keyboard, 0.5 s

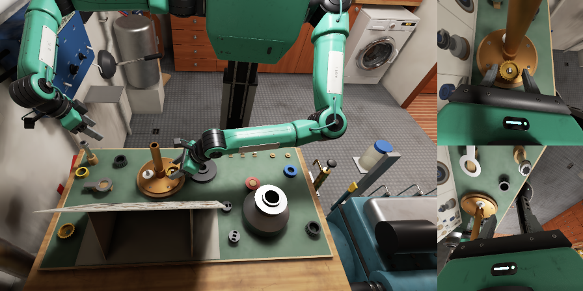R -369 579 542, 34 90 25, -59 0 81, 63. L -116 711 490, -64 76 5, 7 -1 100, 55. Base. Camera 1685, 4 76 65, 100 -6 0

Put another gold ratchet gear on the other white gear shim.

R> a19 r46 s79 i1 e19 l2 x1 L> d63 r61 w37
